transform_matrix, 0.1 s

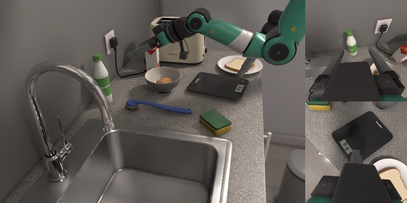R 181 -52 58, 46 38 -80, 63 -77 0, 0. L 535 158 222, 88 -7 -47, -8 -100 0, 80. Base. Camera 193 984 577, 28 -79 -54, -95 -30 -6
right matrix: 0.619 0.633 0.464 0.181 0.506 -0.774 0.381 -0.052 0.600 -0.001 -0.800 0.058; gripper: 0.000
left matrix: 0.466 -0.076 0.882 0.535 -0.035 -0.997 -0.067 0.158 0.884 0.000 -0.467 0.222; gripper: 0.080
base: 0.000 0.000 0.000

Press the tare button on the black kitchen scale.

right matrix: 0.620 0.644 0.449 0.169 0.516 -0.765 0.384 -0.055 0.591 -0.006 -0.807 0.056
left matrix: 0.465 -0.075 0.882 0.535 -0.035 -0.997 -0.066 0.159 0.885 0.000 -0.466 0.222
